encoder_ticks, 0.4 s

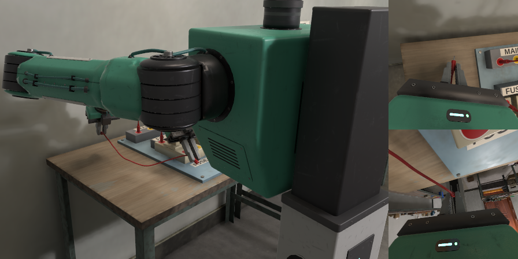R joints 75 26 -97 94 -59 92 -110, 411 -59 69, -74 7 -66, -8 -100 -1, 11. L joints 88 24 -107 79 65 -54 -121, 768 101 83, 48 -8 -87, -14 -99 1, 11. Torso joints 610. Base. Camera -450 589 558, 75 -56 -34, -59 -80 2
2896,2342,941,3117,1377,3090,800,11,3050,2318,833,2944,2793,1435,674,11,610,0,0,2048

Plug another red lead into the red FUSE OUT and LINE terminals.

2998,2448,962,3251,1283,3116,787,0,3090,2333,859,2972,2958,1261,715,0,610,0,0,2048
